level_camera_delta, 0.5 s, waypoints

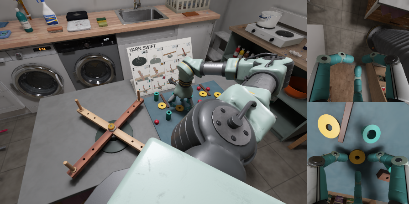R 149 595 530, 0 100 0, 98 0 20, 52, tips 0 -34 136, 29 17 135, -30 17 136. L -469 338 -181, 0 100 0, 47 0 88, 22, tips 0 19 133, 17 -10 133, -16 -9 133. Base. Head -61 47. Camera 633, 0 73 68, 100 0 0

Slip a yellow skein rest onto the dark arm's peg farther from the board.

R497531500500500500501t500500500i500500500m500500500 L500500500500500500501t500501500i500500500m500499500 B500500500
